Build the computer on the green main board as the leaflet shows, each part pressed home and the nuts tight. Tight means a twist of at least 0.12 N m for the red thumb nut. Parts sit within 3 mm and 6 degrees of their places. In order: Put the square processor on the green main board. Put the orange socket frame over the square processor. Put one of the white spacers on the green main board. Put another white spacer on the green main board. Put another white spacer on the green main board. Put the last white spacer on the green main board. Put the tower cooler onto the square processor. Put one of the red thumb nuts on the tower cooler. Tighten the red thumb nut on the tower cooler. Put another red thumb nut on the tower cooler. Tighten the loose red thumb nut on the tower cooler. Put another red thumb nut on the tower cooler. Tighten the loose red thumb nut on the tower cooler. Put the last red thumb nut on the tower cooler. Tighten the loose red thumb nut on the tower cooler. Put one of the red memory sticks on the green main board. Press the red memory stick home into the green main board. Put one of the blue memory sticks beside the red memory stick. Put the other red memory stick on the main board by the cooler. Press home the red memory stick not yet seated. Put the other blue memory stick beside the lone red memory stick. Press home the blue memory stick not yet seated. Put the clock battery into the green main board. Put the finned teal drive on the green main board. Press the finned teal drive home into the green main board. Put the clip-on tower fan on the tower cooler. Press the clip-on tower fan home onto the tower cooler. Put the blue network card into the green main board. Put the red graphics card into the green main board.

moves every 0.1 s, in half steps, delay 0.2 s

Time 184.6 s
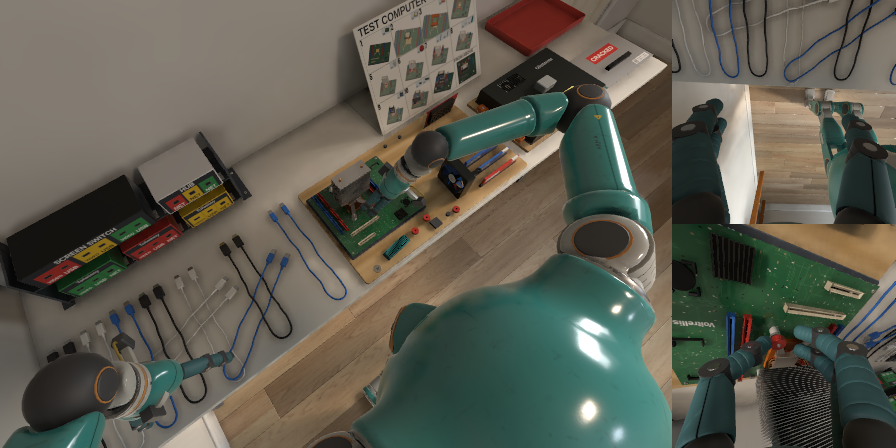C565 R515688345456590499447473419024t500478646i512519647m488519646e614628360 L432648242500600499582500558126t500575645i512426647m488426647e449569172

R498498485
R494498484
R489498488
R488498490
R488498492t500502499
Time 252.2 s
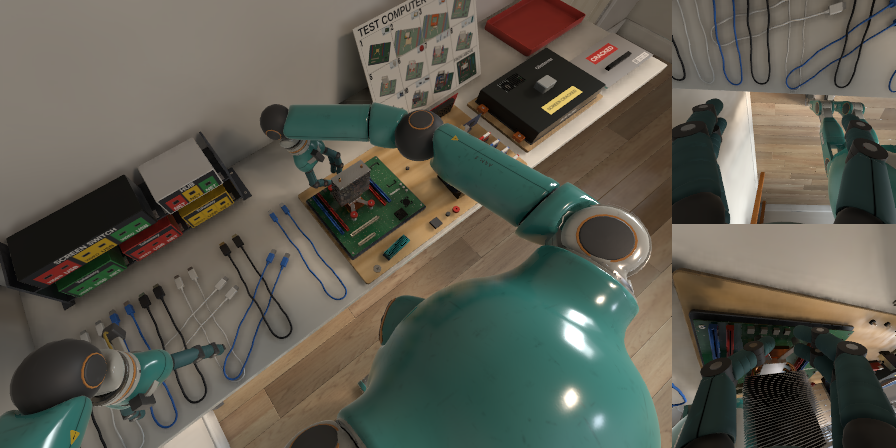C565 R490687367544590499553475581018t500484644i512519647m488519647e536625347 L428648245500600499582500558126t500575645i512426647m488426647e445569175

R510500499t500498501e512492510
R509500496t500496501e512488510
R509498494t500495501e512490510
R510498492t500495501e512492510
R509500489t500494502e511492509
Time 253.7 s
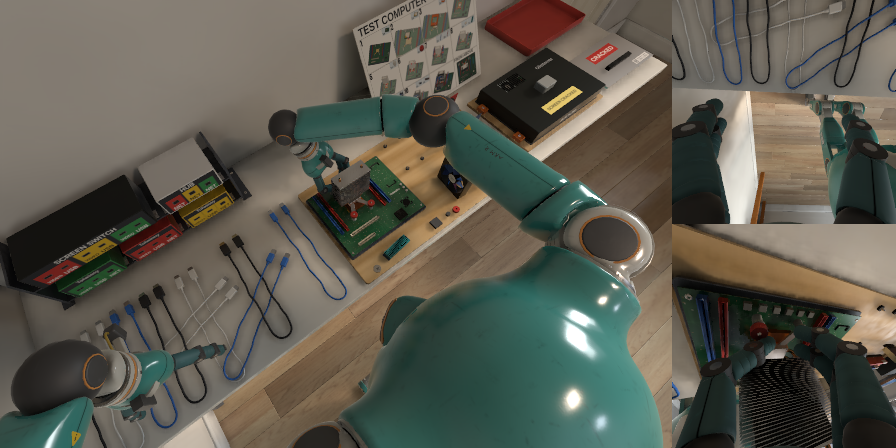C565 R494686362545590498553475581021t500481645i512519647m488519647e541622351 L428648245500600499582500558126t500575645i512426647m488426647e445569175

R484504499
R487502501t500500501
R490502501t500504500
R489502502t500507499
R490502505t500507498
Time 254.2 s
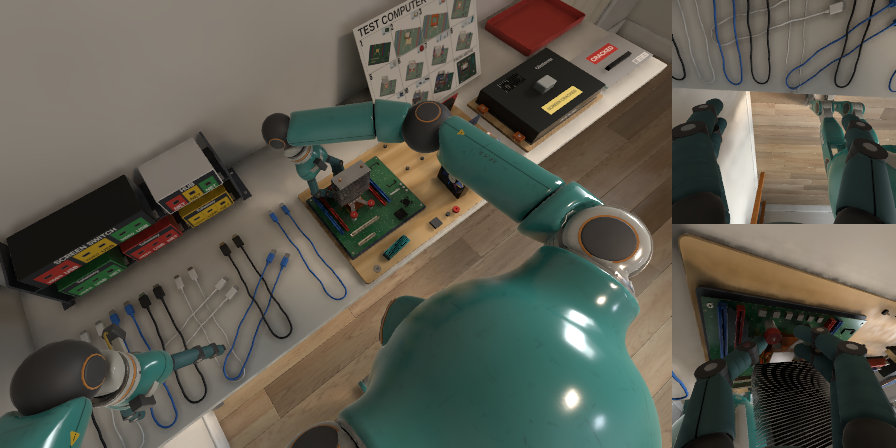C565 R490687361544590498553475581028t500473647i512519647m488519647e537623349 L428648245500600499582500558126t500575645i512426647m488426647e445569175

R489500510t500507498
R492500512
R496500514t500507498
R499500513t500507498
R500500514
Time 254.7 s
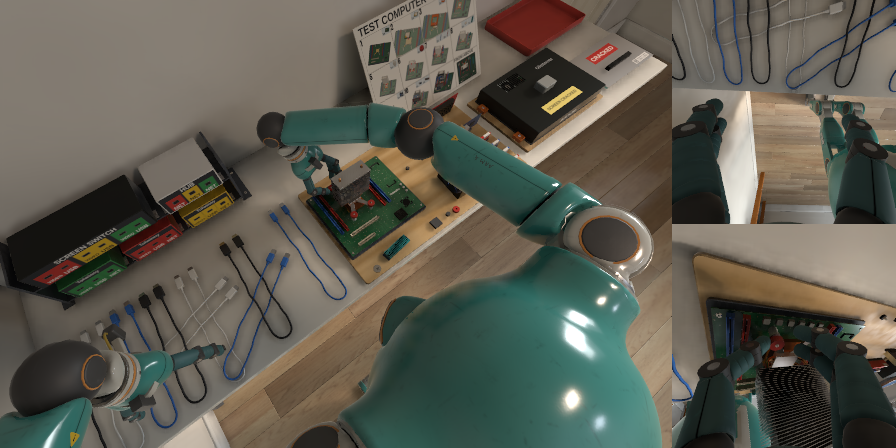C565 R488688362544590498553476581025t500477646i512519647m488519647e534623346 L428648245500600499582500558126t500575645i512426647m488426647e445569175

R502500515t500508498
R505500515t500508497
R510500514t500508497
R513500513t500508498
R515500510t500507498
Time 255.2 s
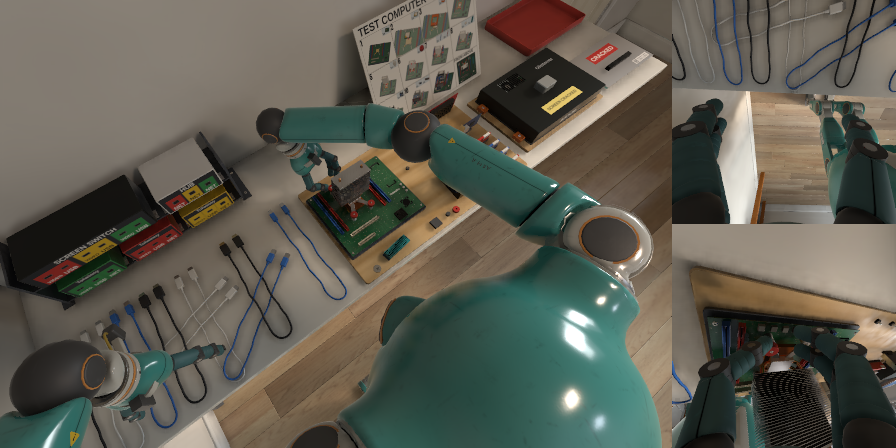C565 R487688365544590498553476581022t500480645i512519647m488519647e533623345 L428648245500600499582500558126t500575645i512426647m488426647e445569175

R516498508
R517498504
R514500500t500501500
R512502500t500496502
R511500502t500494502
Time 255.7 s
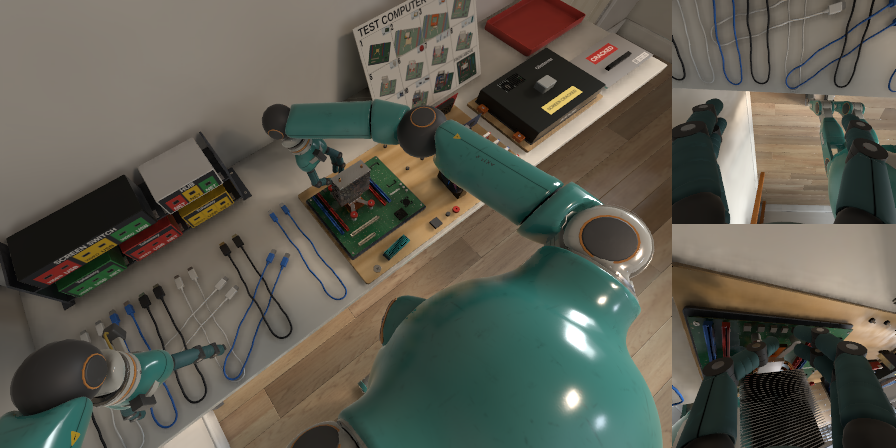C565 R491687367544590499553475581015t500486643i512519647m488519647e536623348 L428648245500600499582500558126t500575645i512426647m488426647e445569175

R510500499t500494502
R509500494t500494502
R509500489
R508500488t500494502
R507500485t500493502
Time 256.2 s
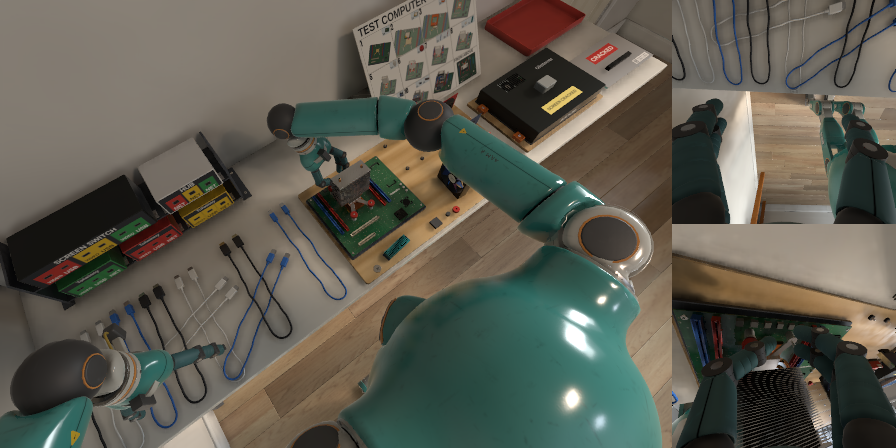C565 R493687367544590499553475581019t500483645i512519647m488519647e540623351 L428648245500600499582500558126t500575645i512426647m488426647e445569175

R504498486
R500500486t500492502
R495500485t500492502
R494502484t500491502
R492502483
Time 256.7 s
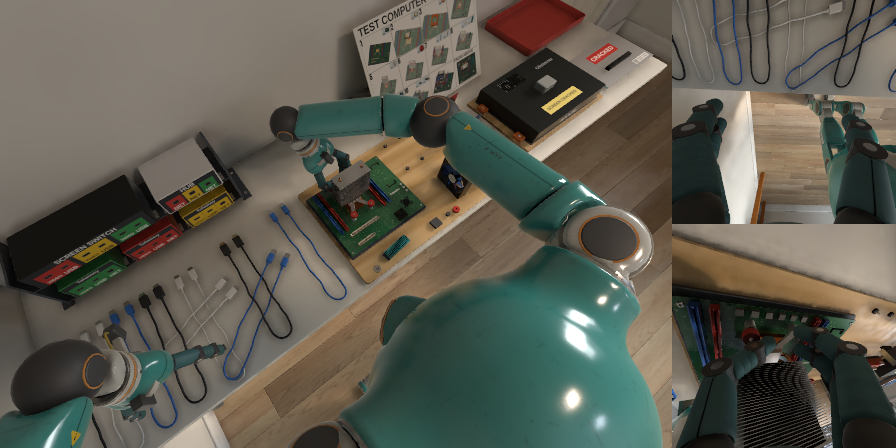C565 R495686364544590499553475581019t500482645i512519647m488519647e541622352 L428648245500600499582500558126t500575645i512426647m488426647e445569175

R489502484t500490502
R485504486
R483506489t500490502
R483506494
R484502499t500495500
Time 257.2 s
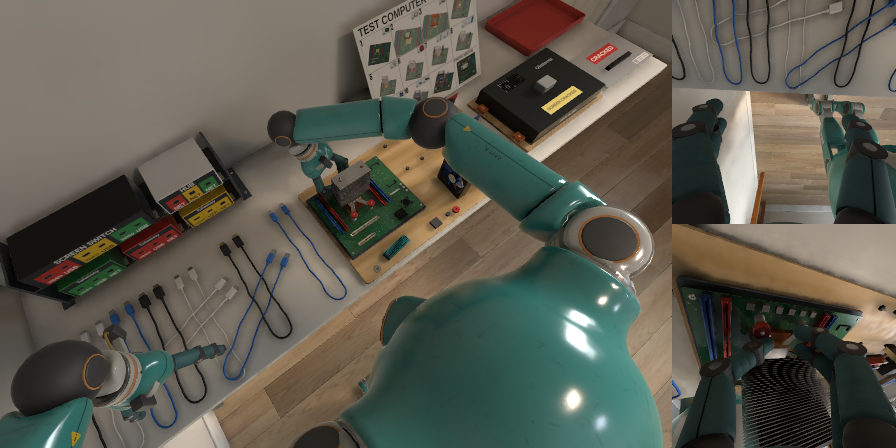C565 R493687361544590499553475581025t500476646i512519647m488519647e540623351 L428648245500600499582500558126t500575645i512426647m488426647e445569175

R487500501t500500499
R490502501t500504499
R491502504t500507499
R490502505t500507499
R492500509t500507499
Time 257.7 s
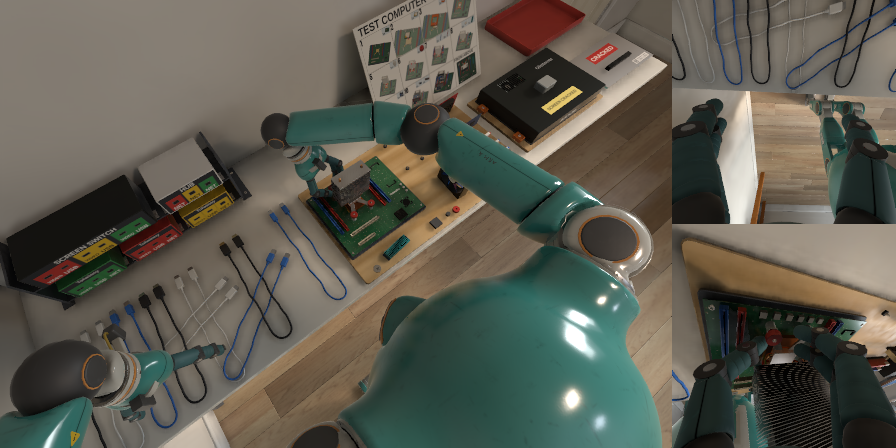C565 R490688361544590498553475581027t500474646i512519647m488519647e536623348 L428648245500600499582500558126t500575645i512426647m488426647e445569175

R492500512t500507499
R494500513t500507499
R498500515t500508498
R502500515
R504500517t500508498
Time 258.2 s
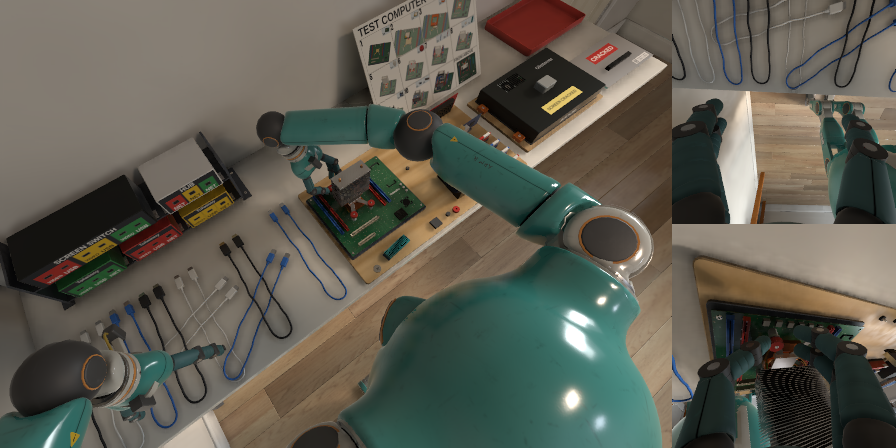C565 R487688363544590498553476581025t500477646i512519647m488519647e533624345 L428648245500600499582500558126t500575645i512426647m488426647e445569175

R505500515t500509498
R509500513
R512500510t500507498
R516500508t500506498
R517500506
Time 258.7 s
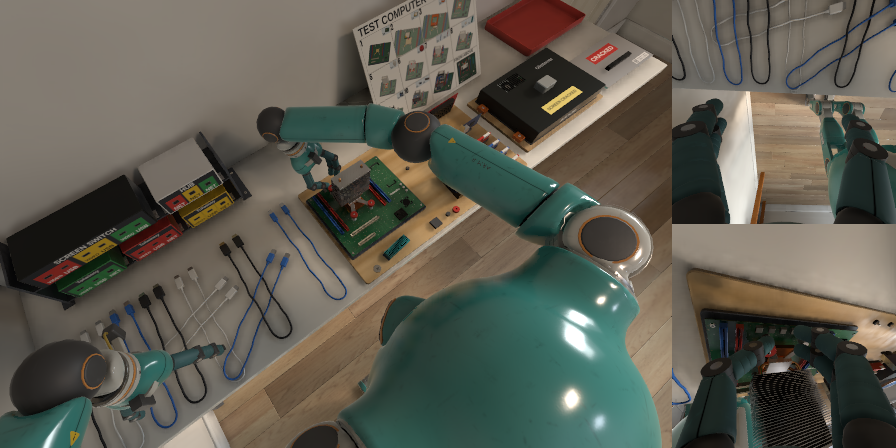C565 R488688366544590499553476581021t500480646i512519647m488519647e533624345 L428648245501600499582500558126t500575645i512426647m488426647e445569175

R518500505t500505498
R516500501
R513500499t500497501e513490513
R510500499t500495502
R510500499t500494502
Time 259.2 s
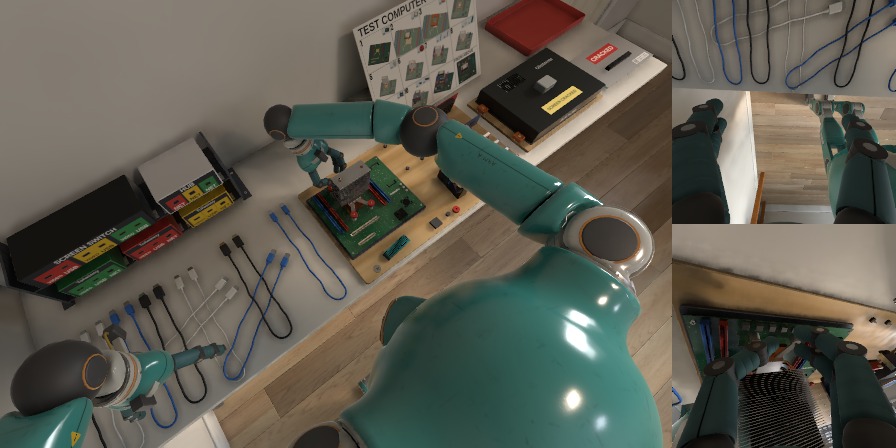C565 R492688367544590499553475581016t500486644i512519647m488519647e537623348 L428648245500600499582500558126t500575645i512426647m488426647e445569175

R511500498t500494501
R510500492t500494501
R506500487t500494501
R502498485
R502498485t500493502
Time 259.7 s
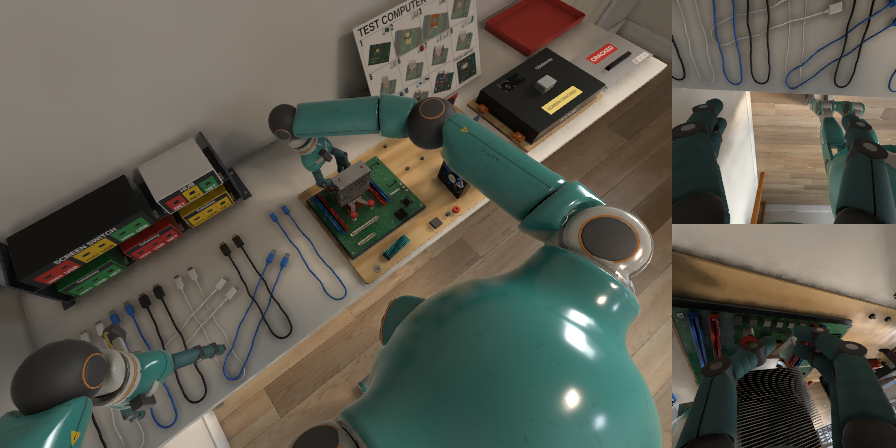C565 R494687366544590499553475581018t500483644i512519647m488519647e540622351 L428648245500600499582500558126t500575645i512426647m488426647e445569175

R500498486t500492502
R497500486t500492502
R492502486t500492502
R491502485
R489502484t500491503
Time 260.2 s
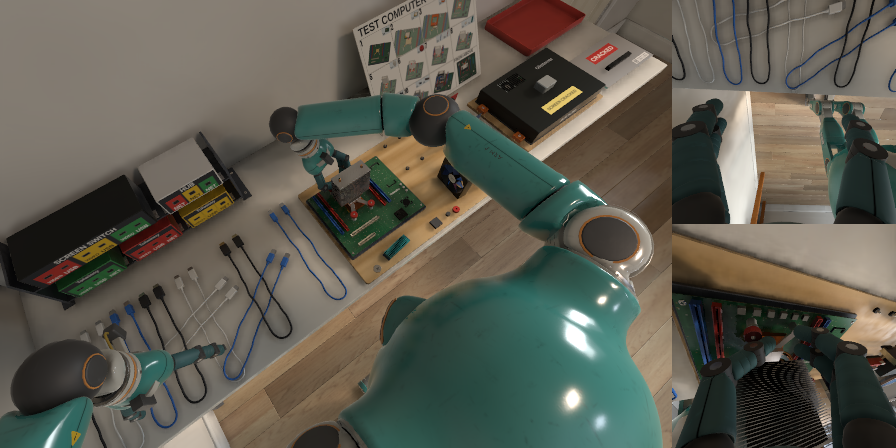C565 R495686364544590499553475581019t500482644i512519647m488519647e541621352 L428648245500600499582500558126t500575645i512426647m488426647e445569175

R487504487t500490503
R485506490
R484508492t500490502
R482508495
R485506502
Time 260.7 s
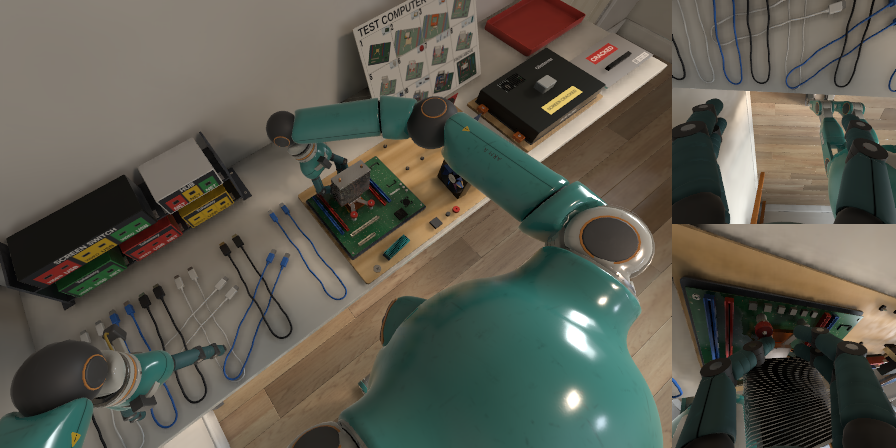C565 R492687360544590498553475581025t500477646i512519647m488519647e539622350 L428648245500600499582500558126t500575645i512426647m488426647e445569175

R489502502t500501500
R491500504t500506499
R491500504t500507499
Rt500507498
Rt500507498
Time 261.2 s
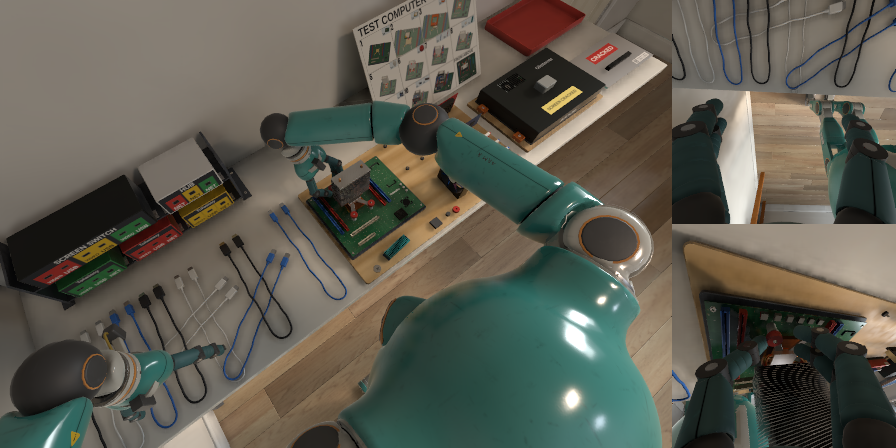C565 R489688361544590498553475581027t500475647i512519647m488519647e536623347 L428648245500600499582500558126t500575645i512426647m488426647e445569175

Rt500507498
Rt500508498
hold
R500500504t500509498
R497500508t500509497
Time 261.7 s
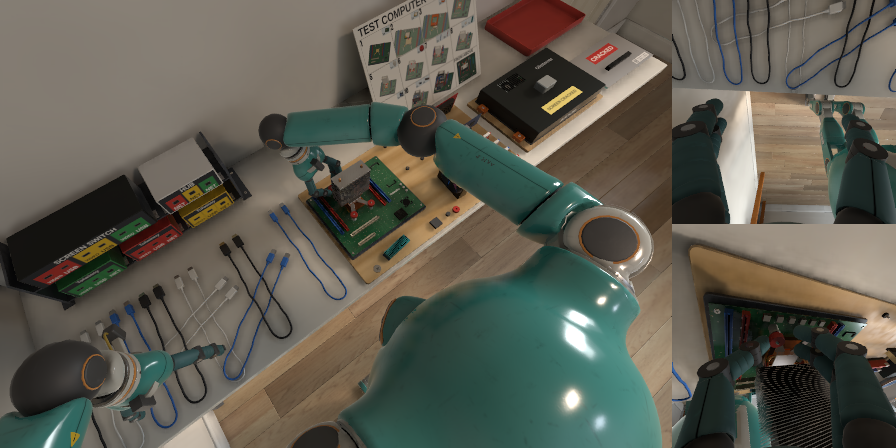C565 R489688361544590498553476582025t500477646i512519647m488519647e535623347 L428648245500600499582500558126t500575645i512426647m488426647e445569175

R495498511t500509497
R498498515t500509497
R499498516t500509497
R501498517
R504500517t500509497
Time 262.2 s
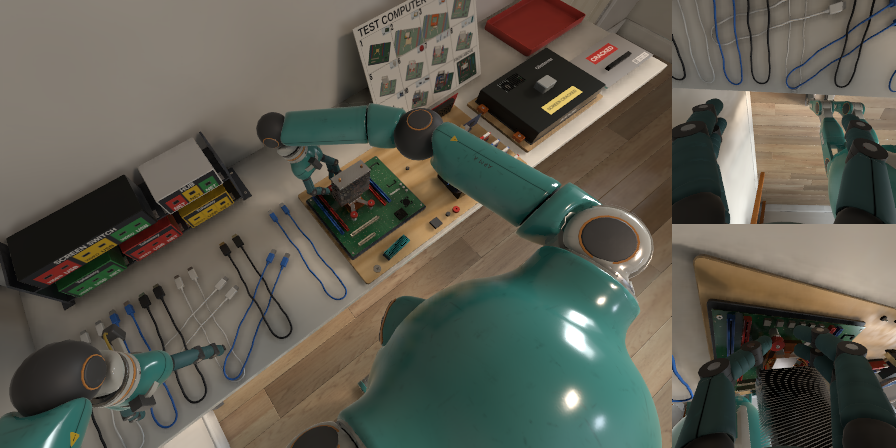C565 R487688362544590498553476581023t500478646i512519647m488519647e533623345 L428648245500600499582500558126t500575645i512426647m488426647e445569175

R508500514t500509497
R512500515
R514500511
R517500511
R519498507
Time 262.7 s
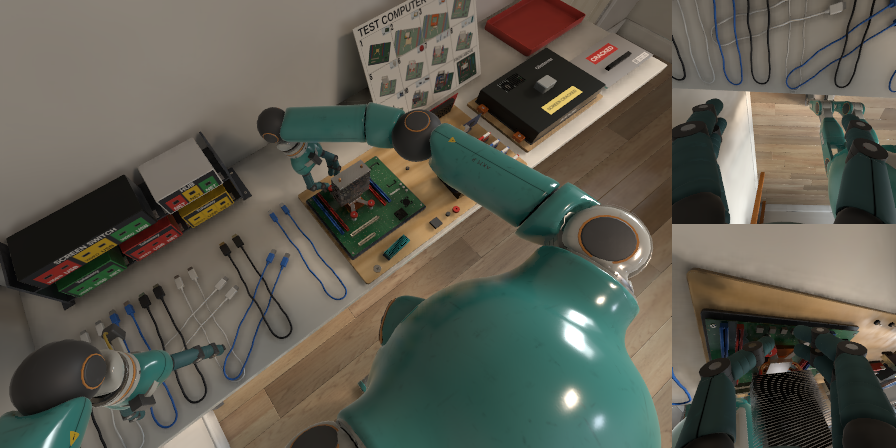C565 R487688366543590499553476581021t500481645i512519647m488519647e533623345 L427648245501600499582500558126t500575645i512426647m488426647e445569175

R519498503
R513500501t500498501
R511502502t500494502
R509500501t500493502
R509498496
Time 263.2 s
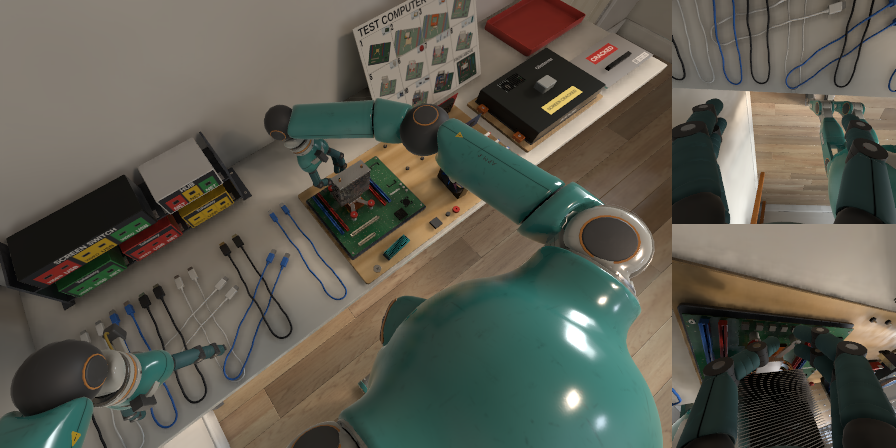C565 R492688367544590499553475581017t500485644i512519647m488519647e537623349 L428648245500600499582500558126t500575645i512426647m488426647e445569175

R508498491t500495502
R508498488t500495502
R508498488t500494502
R506498487
R502500485t500493502
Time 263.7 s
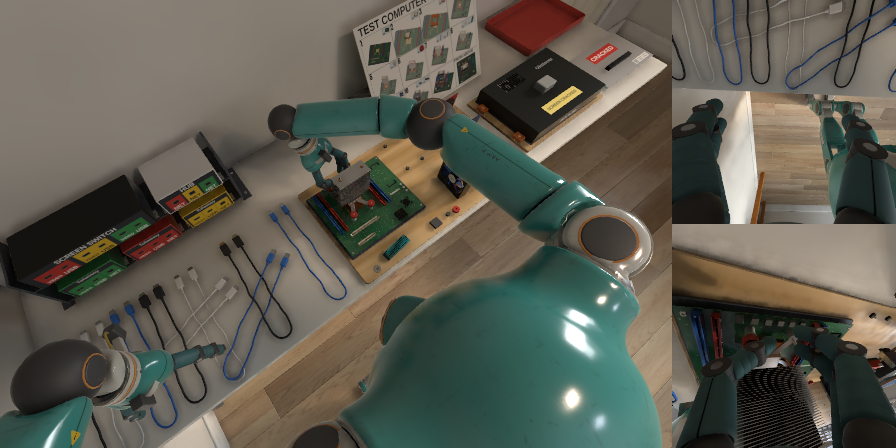C565 R494687366544590499553475581019t500483645i512519647m488519647e540622351 L428648245500600499582500558126t500575645i512426647m488426647e445569175

R498502485t500493502
R496502483
R494502484t500492502
R491502485t500491503
R488504485t500490503
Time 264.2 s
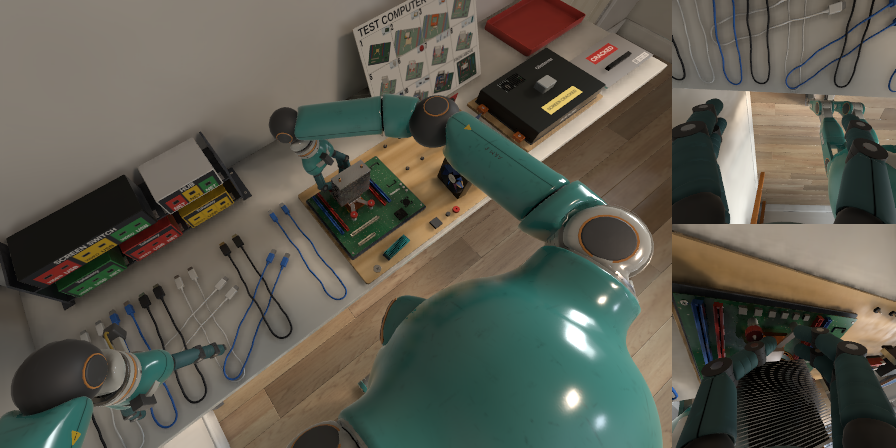C565 R494686363544590499553475581018t500483645i512519647m488519647e541622352 L428648245500600499582500558126t500575645i512426647m488426647e445569175

R484506488t500489503
R481506488t500488503
R499500502500500500500t500485503
R501500503t500483504
Rt500485503
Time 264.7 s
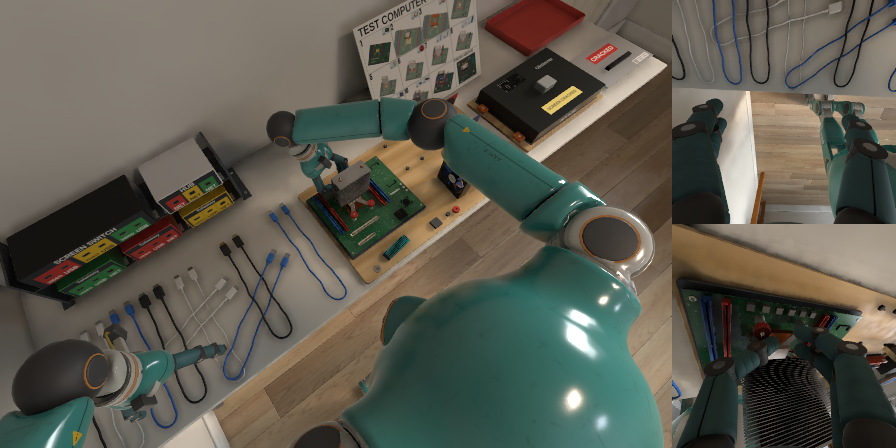C565 R494686362545589499553475581018t500483645i512519647m488519647e540622351 L428648245500600499582500558126t500575645i512426647m488426647e445569175

Rt500488502
hold
hold
hold
hold
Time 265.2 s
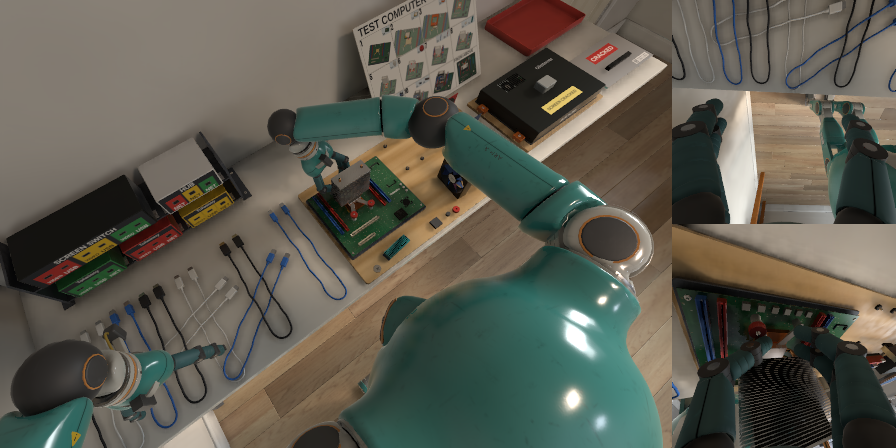C565 R494686362545589499553474581024t500478646i512519647m488519647e541622351 L428648245500600499582500558126t500575645i512426647m488426647e445569175

R492506495t500491502
R489506491
R488508490501498503500t500492502
R486510489
R486510489t500491502
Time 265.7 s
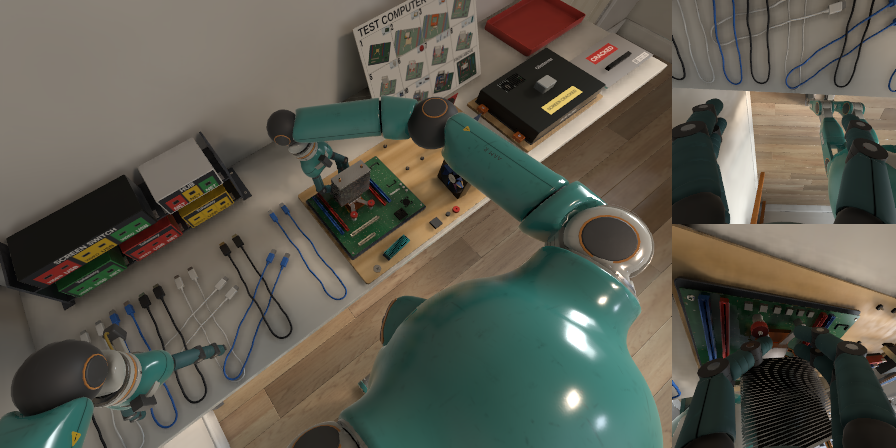C565 R494686362545589499552475581022t500479645i512519647m488519647e540622351 L428648245500600499582500558126t500575645i512426647m488426647e445569175

R482510491499500502500
R482512495
R487506499t500500501
R490504501t500507499
R491502504t500508498
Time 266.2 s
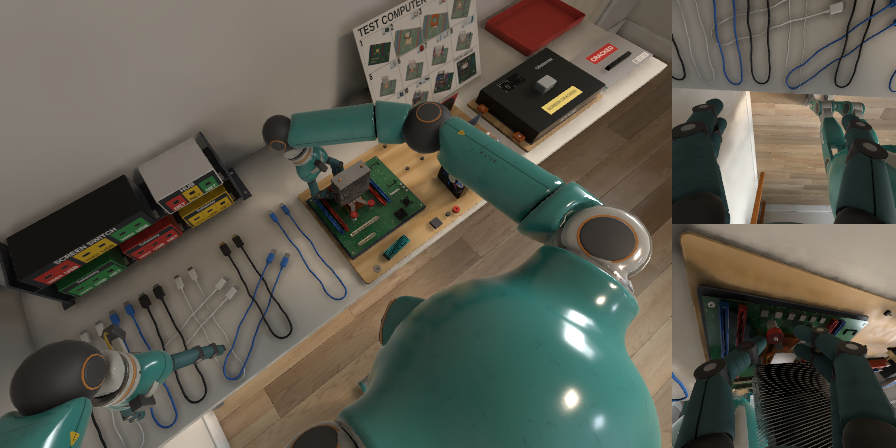C565 R490688360544590499552476582030t500471647i512519647m488519647e537624349 L428648245500600499582500558126t500575645i512426647m488426647e445569175

R490500505t500506498
R489500507t500504499
R492500509
R495500508t500503499
R496500510t500503499
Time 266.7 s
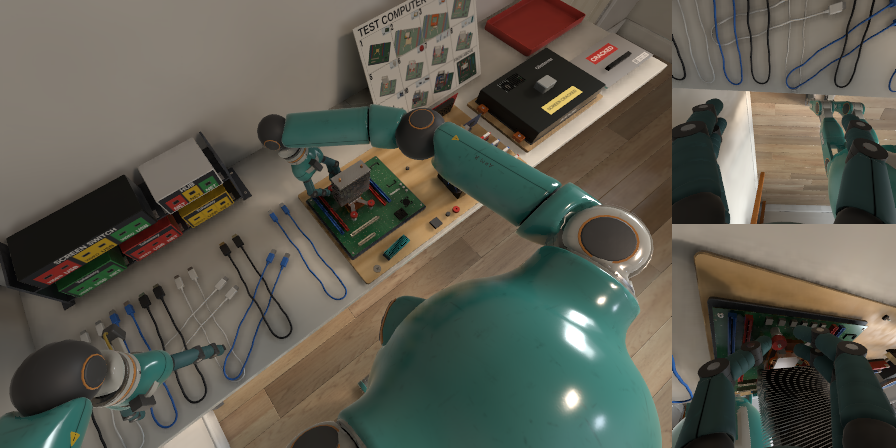C565 R487688361544590499552475582023t500478646i512519647m488519647e534624346 L428648245500600499582500558126t500575645i512426647m488426647e445569175

R497502512
R499502513t500504499
R502500511
R505500510t500503499
R508500510
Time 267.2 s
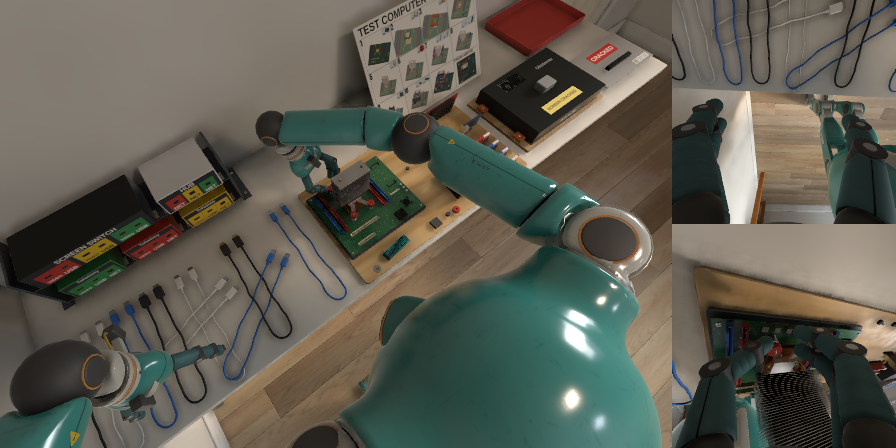C565 R487688364544590499553476581022t500480645i512519647m488519647e532624344 L428648245500600499582500558126t500575645i512426647m488426647e445569175

R510500511
R512502510
R515502507t500505499
R515502502
R516502501
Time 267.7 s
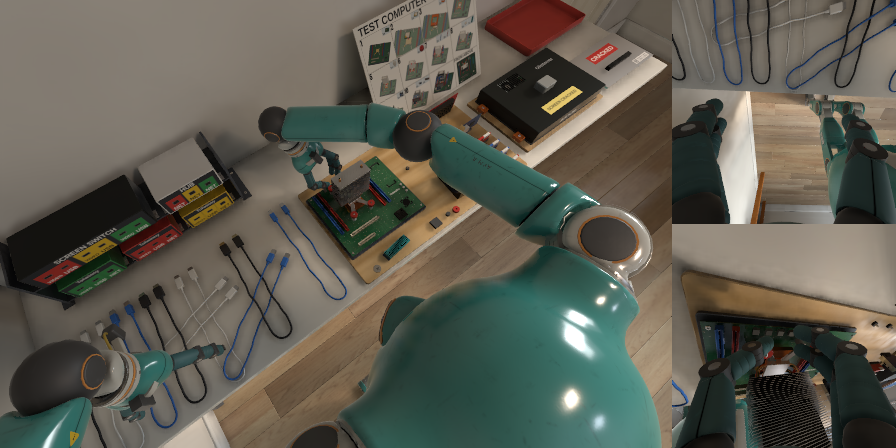C565 R488688367543590499553475581020t500481645i512519647m488519647e534624346 L428648245501600499582500558126t500575645i512426647m488426647e445569175

R517502496t500501500
R516500494
R518500490t500499501
R516498486t500497501
R511500486t500494502
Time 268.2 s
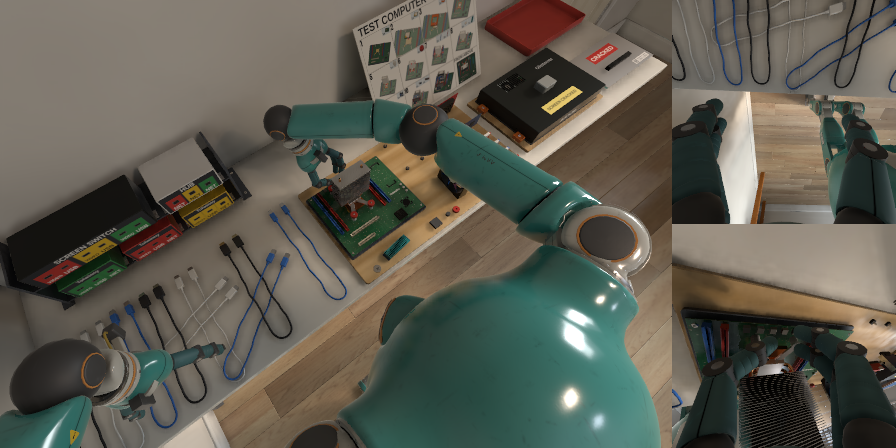C565 R491688367543590499553475581016t500486644i512519647m488519647e538624349 L428648245500600499582500558126t500575645i512426647m488426647e445569175

R508500488t500493502
R504502486t500491503
R501502484t500490503
R498502480t500489503
R497502479t500488503
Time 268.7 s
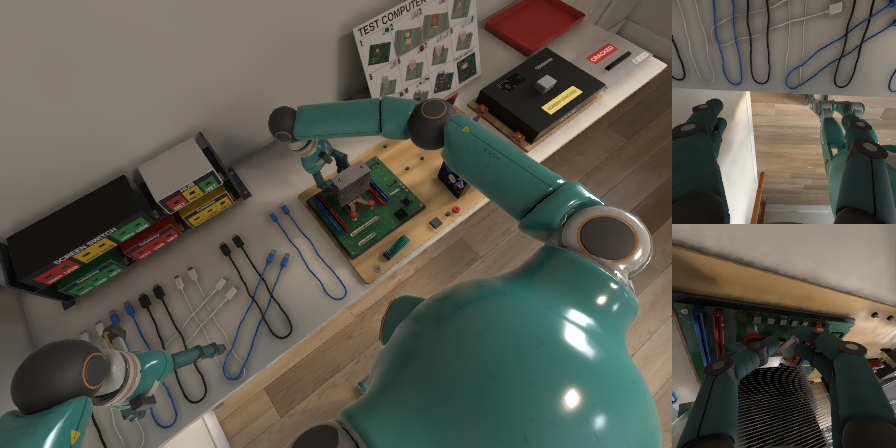C565 R494687365544590499553475581016t500486644i512519647m488519647e541623351 L428648245500600499582500558126t500575645i512426647m488426647e445569175

Rt500486504
R495504490t500485504
R495504490t500484504
Rt500483504
Rt500482504
R498504496t500481504
R504500505t500480504
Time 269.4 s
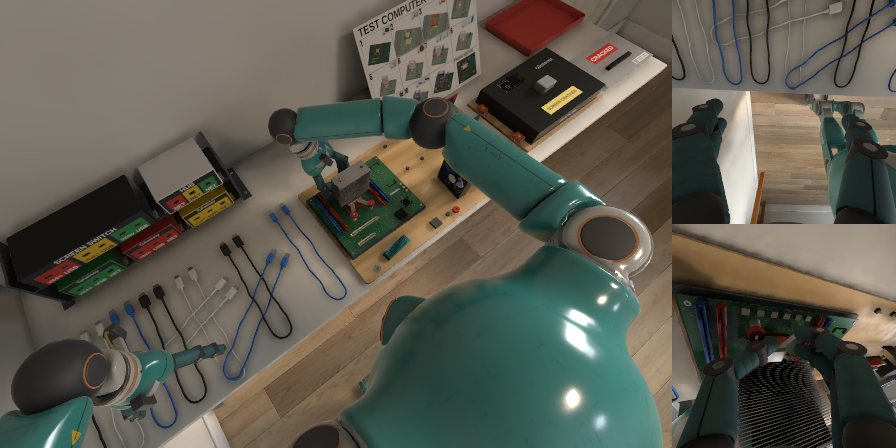C565 R494687363544590499553475581016t500485644i512519647m488519647e541623352 L428648245500600499582500558126t500575645i512426647m488426647e445569175

R506492506500500500500t500481504e506482506
R502482501t500484503e501470503
R488484490491478506500e502474501
R471496479478444517500t500494501e507488504
R465508473470424521500t500508499e512500508
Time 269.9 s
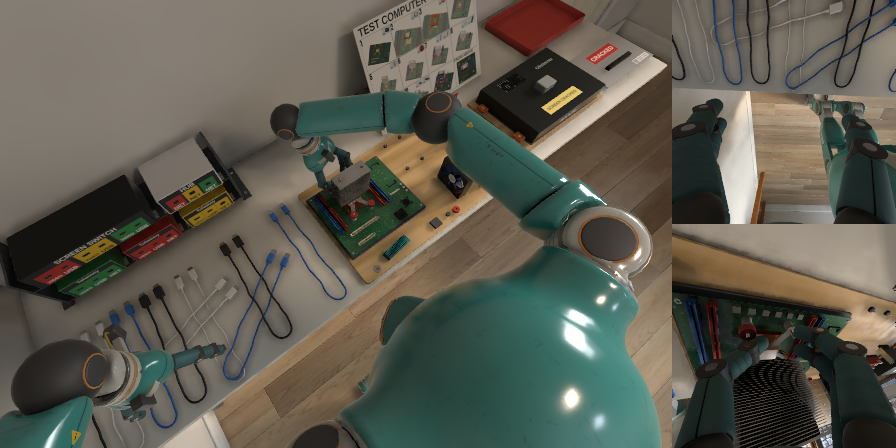C565 R495684365543590499552476582033t500468648i512519647m488519647e542618353 L428648245500600499582500558126t500575645i512426647m488426647e445569175

R465512473467418522500t500513498e512506508
R474512481475438517500t500513498
R488518492487472509500t500508498
R497520498
R498520499
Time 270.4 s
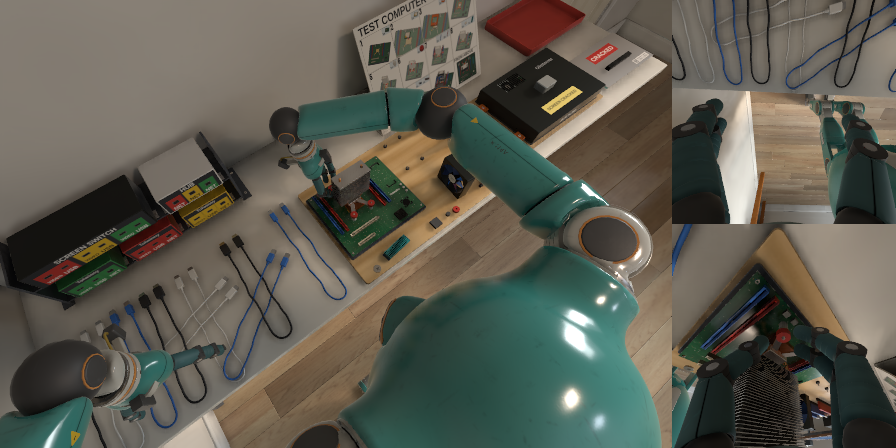C565 R487686359528596499497502600024t500477647i512519647m488519647e544620354 L428648245500600499582500558126t500575645i512426647m488426647e445569175

R500514500
hold
hold
hold
hold
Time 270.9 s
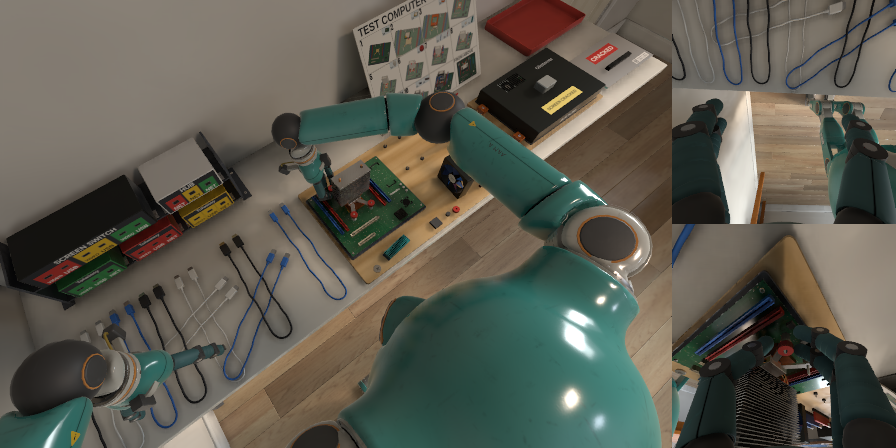C565 R486690359527596498496503600022t500480646i512519647m488519647e544622354 L428648245500600499582500558126t500575645i512426647m488426647e445569175

hold
hold
R503498502
R504498505502500501500
R502498504
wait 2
Rt500504500i500495500m500495500
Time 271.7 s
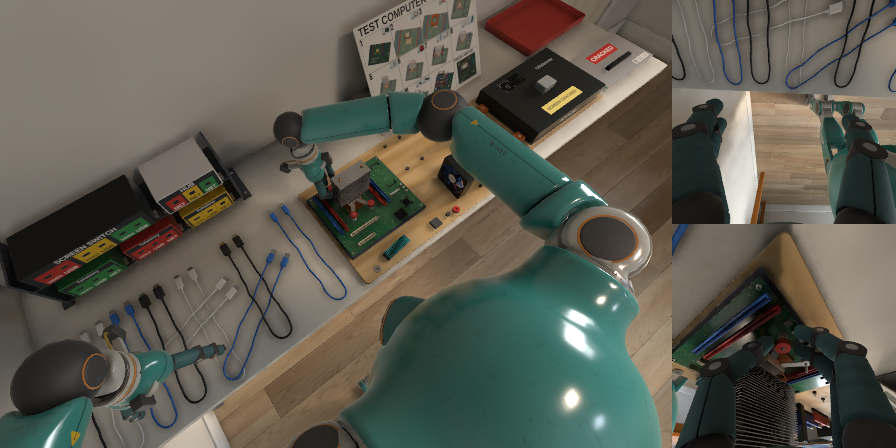C565 R487689360527596499496502600022t500480646i512519647m488519647e545621354 L428648245500600499582500558126t500575645i512426647m488426647e445569175

Rt500505500i500494500m500494500
R500500500500502500500t500505500m500494500
Rt500505500i500494500m500494500
Rt500500499i500494500m500494500
Rt500500499i500494499m500499499
Ri500494500
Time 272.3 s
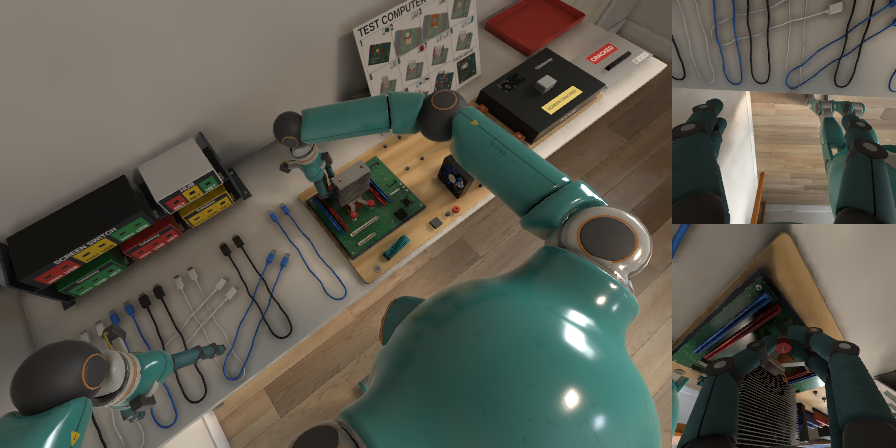C565 R487689360527596498497502600011t500484646i512511647m488513648e545621354 L428648245500600499582500558126t500575645i512426647m488426647e445569175

R501500498500502500500t500508498i500495498m500493497
Rt500521491i500487493m500482493
R500500500t500532482i500479487m500472487
R499500502500504500500t500531481i500481488m500471485
R500500504501516498500t500529482i500488493m500469484
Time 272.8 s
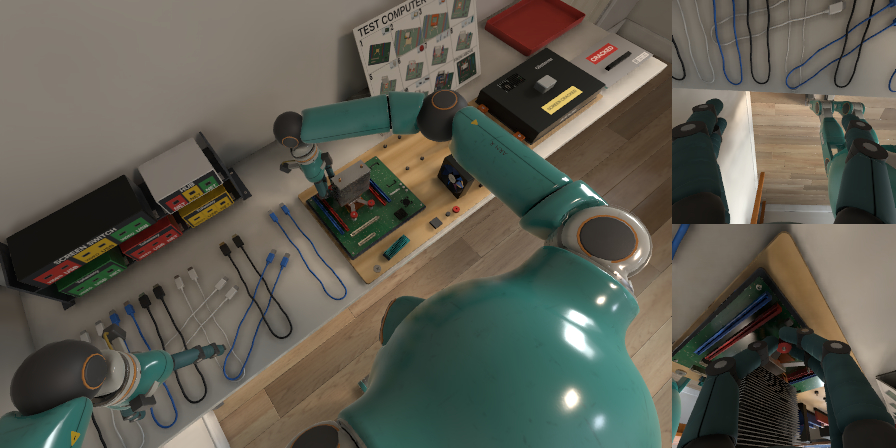C565 R487689359527596498498502600000t500488644i512497641m488513647e545621354 L428648245500600499582500558126t500575645i512426647m488426647e445569175

R501500506500530500500t500529481i500490494m500468482
R502500508500538500500m500467482
R502498508500540500500t500529482i500490494
R503498507500540500500
R503500507500540500500
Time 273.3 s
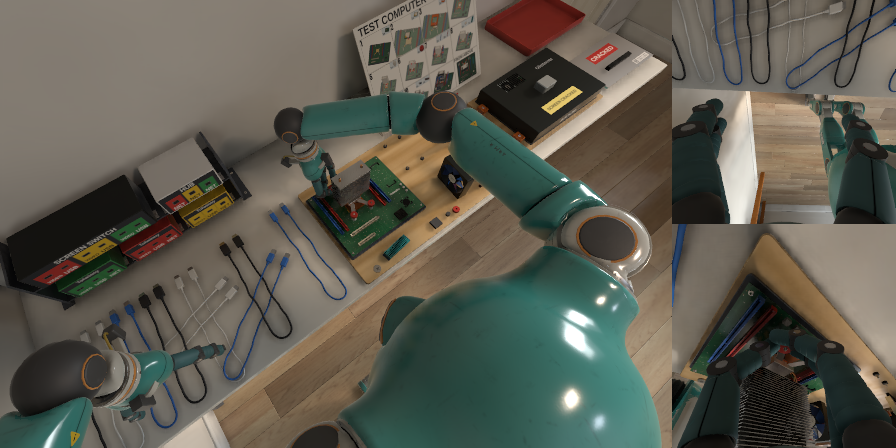C565 R487689359526596491523502597000t500488644i512493640m488513647e545623354 L428648245500600499582500558126t500575645i512426647m488426647e445569175

R503500507500540500500
R503498507500538500500e508496505
R504498505500530500500
R504500505500520500500
R504500505500516500500
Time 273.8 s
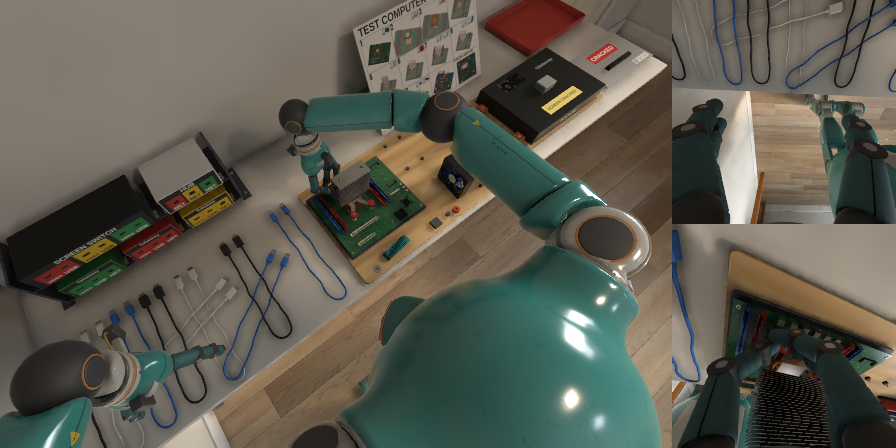C565 R487689360522596484552503586000t500488644i512493640m488513647e547623355 L428648245500600499582500558126t500575645i512426647m488426647e445569175

R502498504500514500500
R502500504500514500500
R500500500500496500500
Rm500466481
hold
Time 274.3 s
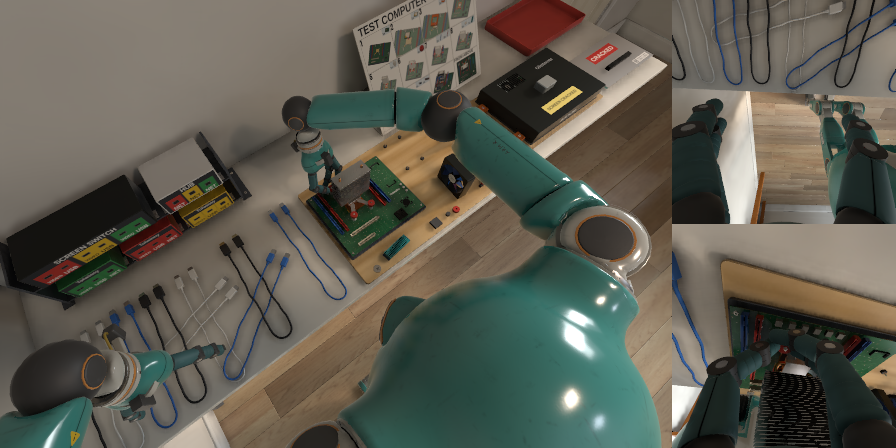C565 R487689360521596481559503580000t500489644i512493640m488513647e547623356 L428648245500600499582500558126t500575645i512426647m488426647e445569175

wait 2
R502500501500502500500t500518491i500494496m500478490
Rt500503499i500499500m500496499
R502500501500502500500t500499500i500501500m500501500
Rt500498500i500503500m500502500
R500500500500502500500t500498499i500504500m500503500
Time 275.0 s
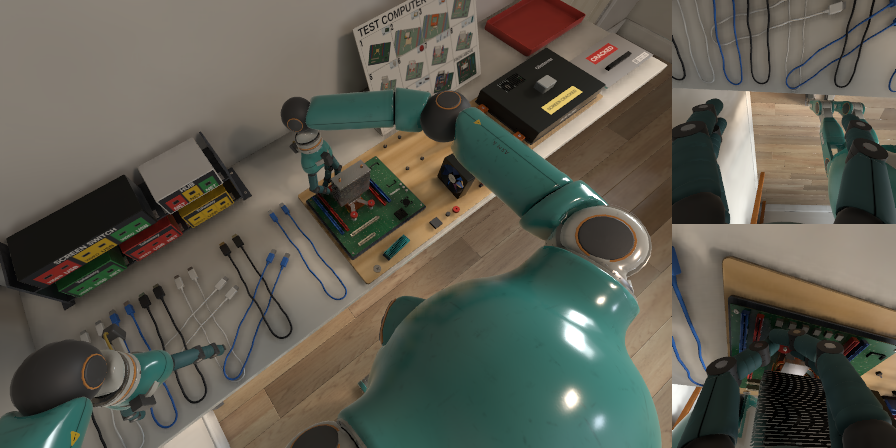C565 R487689360521596482558502581000t500486645i512493640m488514648e547623356 L428648245500600499582500558126t500575645i512426647m488426647e445569175

R500500500500498500500t500497499i500505500m500504499
R500498500499476502500m500503500
R498498499499452502500
R498498496500442500500
R498500496502442501500
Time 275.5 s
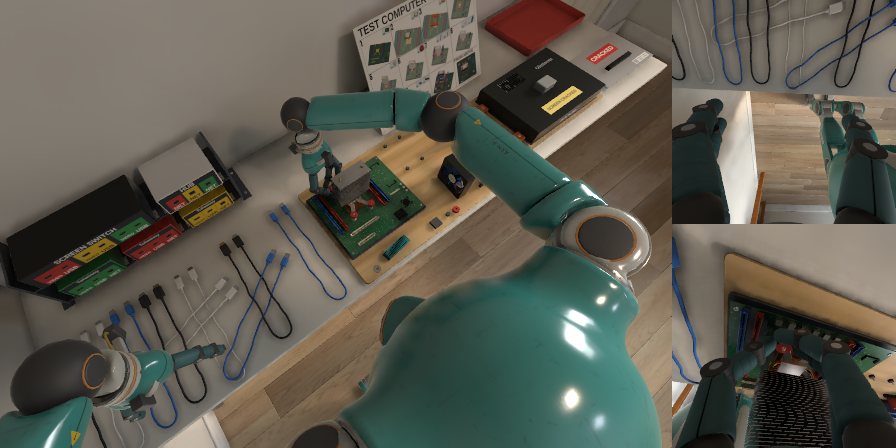C565 R487689360523596485544503590009t500483644i512499640m488518647e547623355 L428648245500600499582500558126t500575645i512426647m488426647e445569175

R499500497502442501500
R500500496500446500500e497488498
R499500497500466500500
R498500499
Rt500500501i500507503
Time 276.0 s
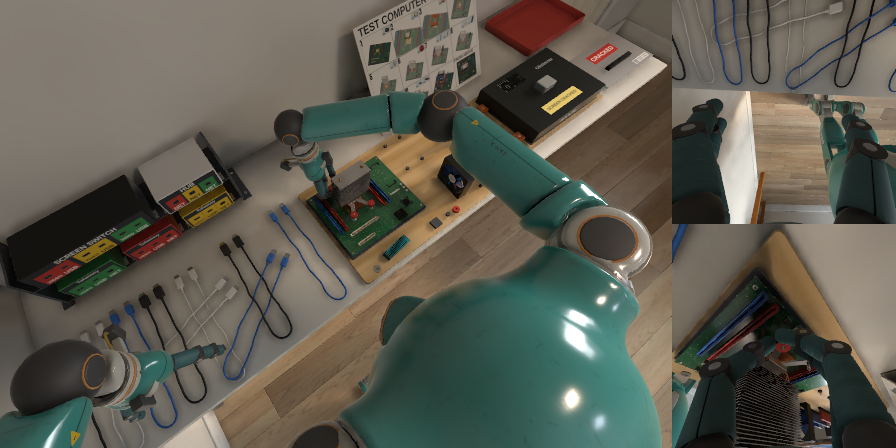C565 R487689360527596498498502600009t500482644i512499640m488518648e545621354 L428648245500600499582500558126t500575645i512426647m488426647e445569175

hold
Ri500507506m500493499
Rt500503501i500504505
Rm500493499
Rt500504501i500497501m500494500
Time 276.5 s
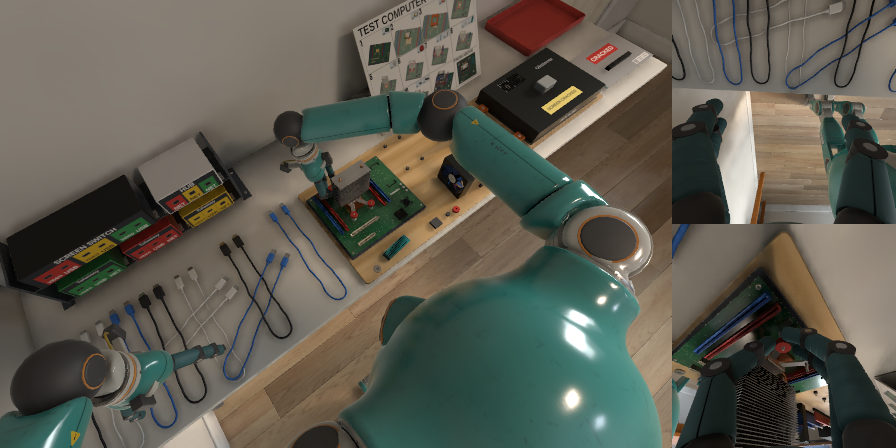C565 R487689360526596498498503600011t500483645i512507646m488514647e545621354 L428648245500600499582500558126t500575645i512426647m488426647e445569175

Rt500506498i500496498m500494498
R500500500500502500500t500519490i500486492m500484492
Rt500530482i500479487m500475486
Rt500532479i500480487m500472484
R501498503501504498500t500530481i500486492m500470484
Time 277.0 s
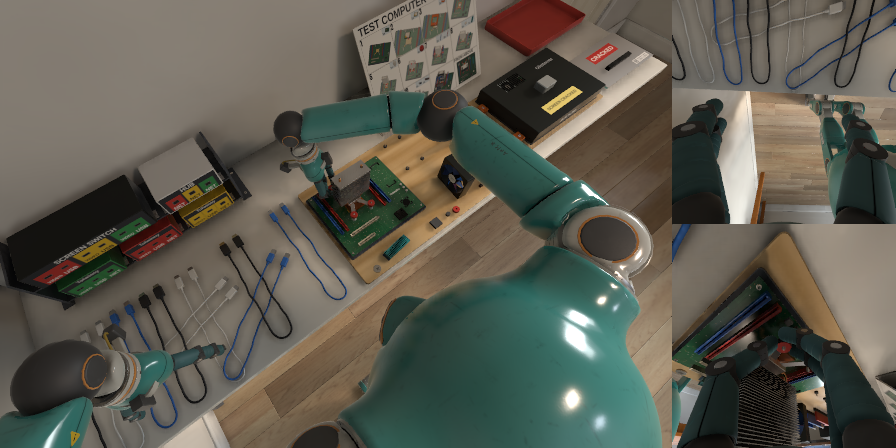C565 R487689359527596498498503600000t500487644i512496641m488513647e545621354 L428648245500600499582500558126t500575645i512426647m488426647e445569175

R501498506500518500500i500489494
R500498507500530500500t500529482m500469483
R500498507500528500500
R498498506500520500500
R497498508502516501500
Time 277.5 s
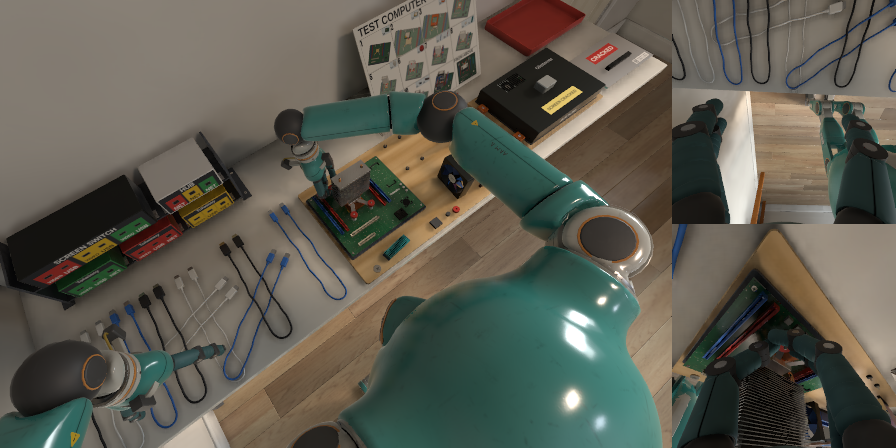C565 R488689359527596493514503599000t500488643i512491639m488512647e545622354 L428648245500600499582500558126t500575645i512426647m488426647e445569175

R497498508502514501500
R497498508502514501500
R497498508500516500500
R496498510499524502500
R498498511501532503500
